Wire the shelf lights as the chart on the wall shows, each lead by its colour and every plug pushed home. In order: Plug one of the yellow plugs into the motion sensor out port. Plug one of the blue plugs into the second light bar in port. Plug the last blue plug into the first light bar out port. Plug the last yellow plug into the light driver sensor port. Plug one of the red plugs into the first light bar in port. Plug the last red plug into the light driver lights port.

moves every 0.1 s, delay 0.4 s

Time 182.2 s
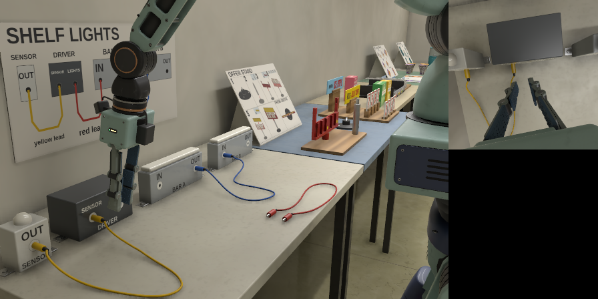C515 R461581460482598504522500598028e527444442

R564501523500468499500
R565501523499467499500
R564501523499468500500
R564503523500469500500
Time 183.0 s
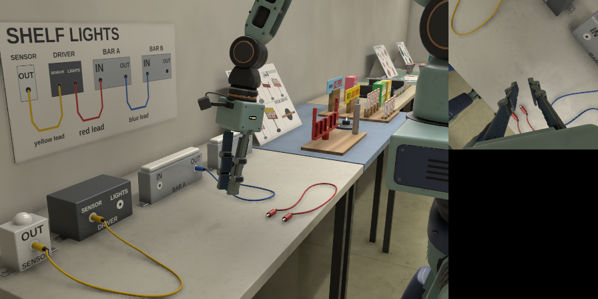C515 R513581478486598489437500578028e567435479

R509519503
R503508501
hold
hold
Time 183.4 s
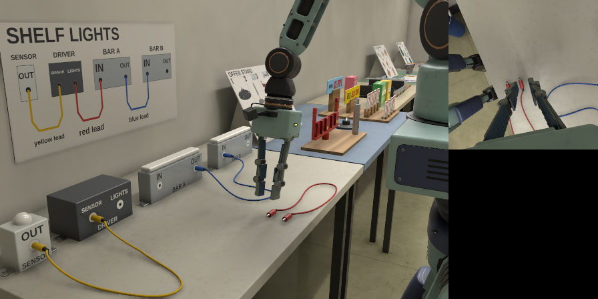C515 R531592485489598486419500559028e574443488

hold
hold
hold
R500500501
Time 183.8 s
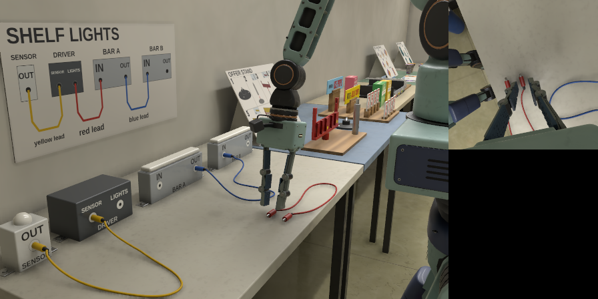C515 R532594485490598486419500559028e573444489

hold
hold
hold
R500503498500499500500
R500507496500498500500
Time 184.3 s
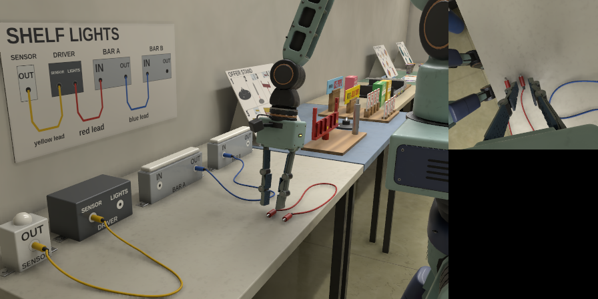C515 R532594485490598486419500559028e573444489

R500510497
R500510499
R500508500
R500504501500500500472
hold
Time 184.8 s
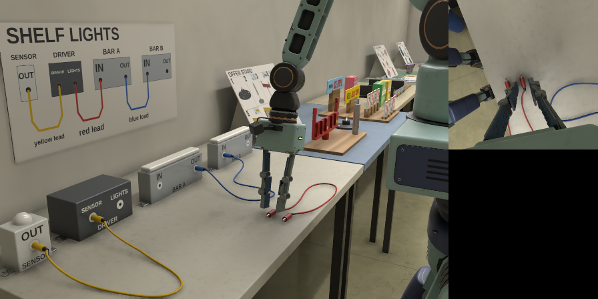C515 R532596484490598486418500557028e571446490

hold
hold
hold
hold
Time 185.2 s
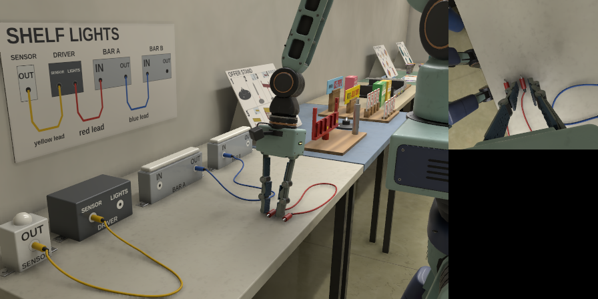C515 R532598484490598486418500557017e571447490

R499499500
R496489500500503500500
R491478502500508500500
R481470504500517500500
